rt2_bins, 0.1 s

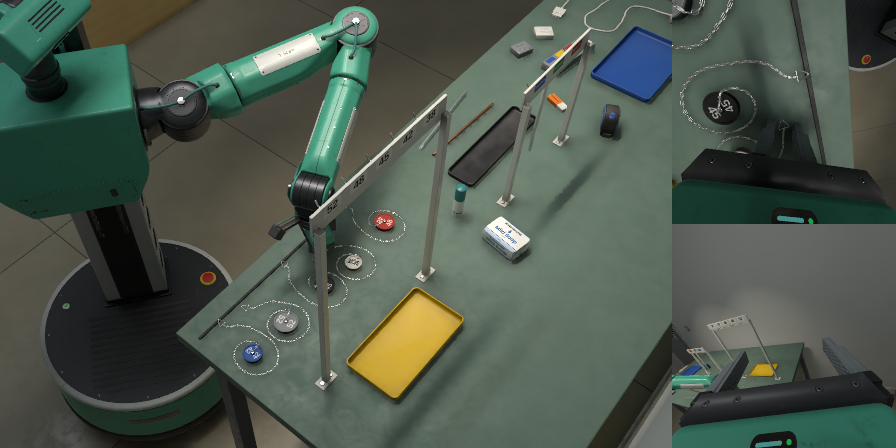R 513 -95 523, 54 84 -7, 83 -54 -15, 110. L 291 474 12, 0 1 -100, -98 -19 0, 25. Camera 1330 294 1442, -61 13 -78, 23 97 -1

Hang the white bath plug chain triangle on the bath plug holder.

0 128 128 128 128 128 128 0 128 128 128 128 128 128 204
